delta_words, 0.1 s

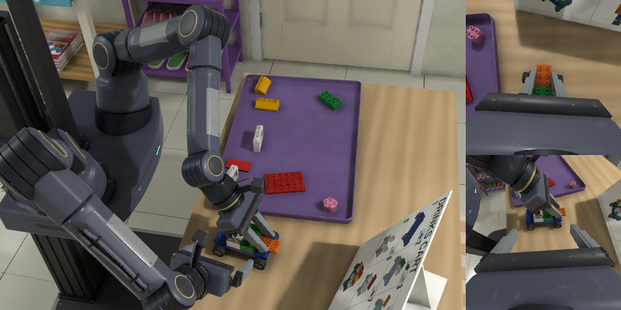R -92 973 688, 33 57 75, 92 0 -40, 110. L -2 1043 778, 54 81 -22, -39 0 -92, 31. Base. Camera 1093, -5 71 71, 100 7 0

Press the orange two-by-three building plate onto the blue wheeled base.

R right 0 L left 2 down 6 tipleft 1 close 30 B500500500
